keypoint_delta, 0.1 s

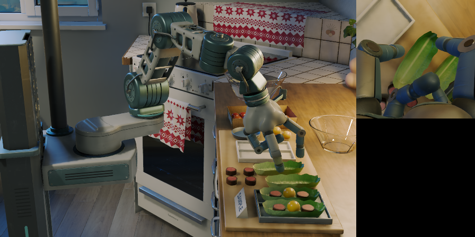R 244 517 1158, 34 94 -1, -1 0 -100, 59, tips 0 -39 157, 58 0 157, 0 39 158, 23 0 98. Base. Camera 566, 0 33 94, 100 0 0

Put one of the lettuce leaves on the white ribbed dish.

R500500500500500504500501495t500500500i500500500m500500500r500500500 B500500500
